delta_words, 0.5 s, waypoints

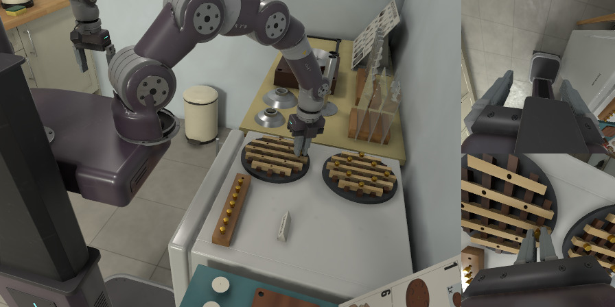R 235 644 842, -1 100 0, 97 1 22, 12. L -395 473 1006, 0 100 0, 96 0 -27, 94. Base. Camera 704, 2 62 79, 100 -3 0

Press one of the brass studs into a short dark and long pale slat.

R left 1 down 21 tipaway 0 close 12 L left 1 near 1 tipaway 0 B500500500
